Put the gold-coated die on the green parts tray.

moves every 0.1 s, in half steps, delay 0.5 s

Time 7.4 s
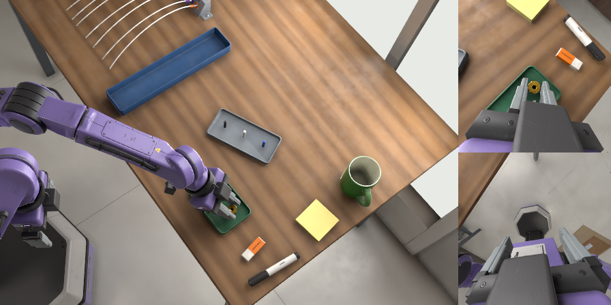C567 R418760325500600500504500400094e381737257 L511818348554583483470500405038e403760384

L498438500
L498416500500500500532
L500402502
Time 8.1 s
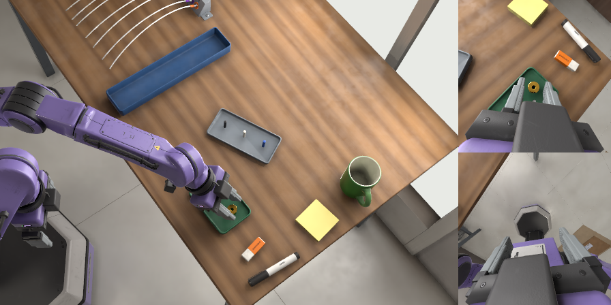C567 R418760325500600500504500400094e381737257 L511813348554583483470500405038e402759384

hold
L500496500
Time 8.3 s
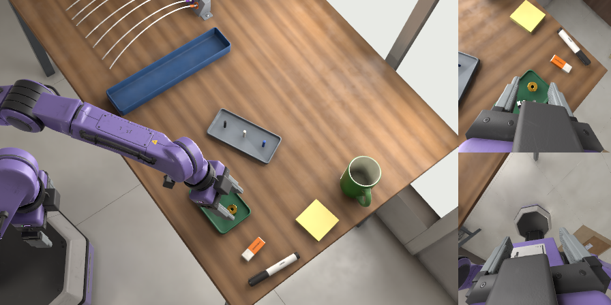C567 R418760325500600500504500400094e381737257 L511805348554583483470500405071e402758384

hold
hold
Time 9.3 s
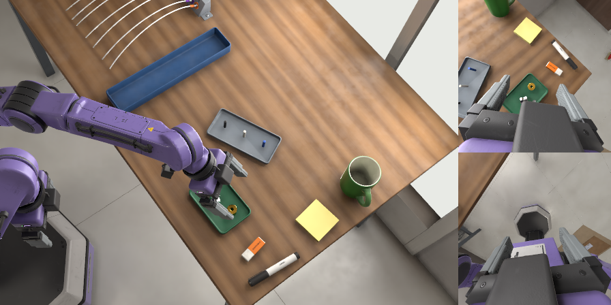C567 R418760325500600500504500400094e381737257 L511792348554583483470500405094e403759384

hold
hold
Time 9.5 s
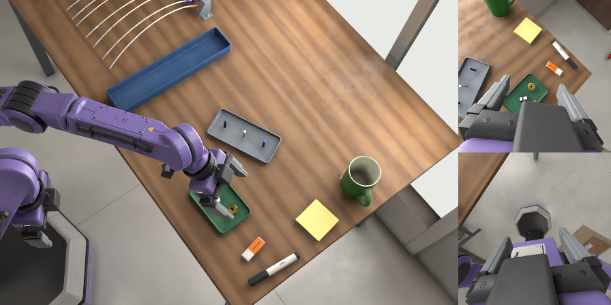C567 R418760325500600500504500400094e381737257 L511792348554583483470500405094e403759384

done
